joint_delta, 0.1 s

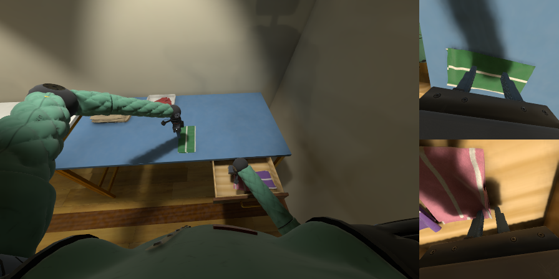R joints -6 21 -23 106 11 -80 30, 552 -210 725, 20 0 -98, 5 100 1, 25. L joints 82 30 -120 82 86 -55 -35, 821 175 880, 0 0 -100, 100 0 0, 55. Torso joints 918. Base. Camera 138 -4 1669, 61 -4 -79, -6 -100 0

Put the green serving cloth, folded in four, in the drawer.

R501498499499498499501505 B500500500
